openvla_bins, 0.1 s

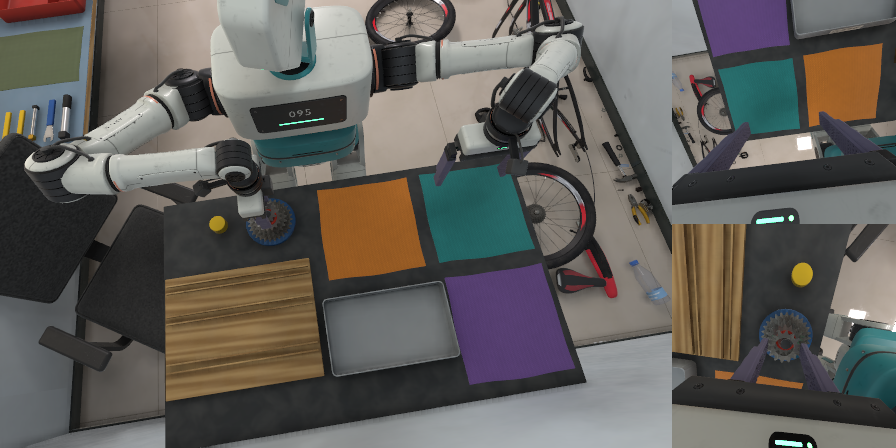R -175 -30 907, 3 32 95, -16 -93 32, 58. L 286 -106 788, 2 32 95, -99 15 -2, 128. Base. Camera 939, -3 -32 -95

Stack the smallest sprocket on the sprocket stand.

128 128 130 128 128 128 93 128 128 128 128 128 128 255 128 128 128
